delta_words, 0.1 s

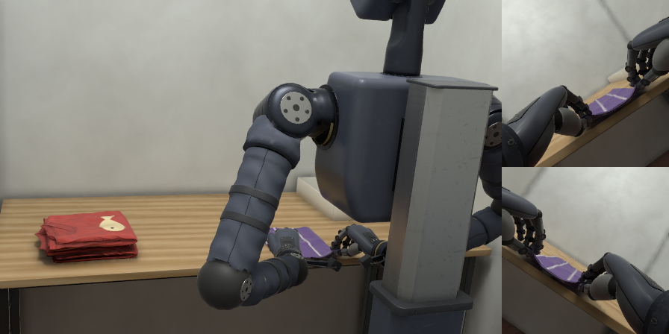R 272 583 1486, -45 66 60, -32 -75 58, 0, tips 15 42 125, 21 55 126, 4 55 125, -13 48 121, -27 51 109. L 140 585 1443, 2 66 75, 8 75 -66, 0, tips 15 -43 123, 21 -56 126, 4 -57 124, -12 -53 121, -28 -55 109. Base. Camera 610, 2 24 97, 100 -7 0

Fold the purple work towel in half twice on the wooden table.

R left 3 up 13 away 13 tipnear 4 tipright 2t501515494i499491497m499497499r500499500l500499500 L left 5 up 14 away 13 tipnear 4 tipright 1t501493497i499507498m500500500r500500500l500501500 B500500500
